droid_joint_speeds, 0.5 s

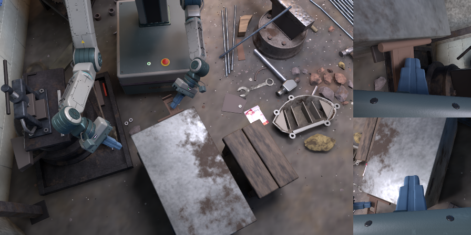R joints 44 2 78 39 -102 157, 741 -133 660, 25 59 -77, 65 -69 -32, 0. L joints -12 -6 102 48 -52 -6, 501 72 403, 63 -62 -47, -7 -65 76, 0. Torso joints 427. Camera 1026 91 1703, -34 -1 -94, 7 100 -3

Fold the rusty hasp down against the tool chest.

[0.00, 0.00, 0.00, 0.00, 0.00, 0.00, 1.00, -0.02, -0.01, -0.34, 0.73, 0.48, -0.66, 1.00, 0.000]
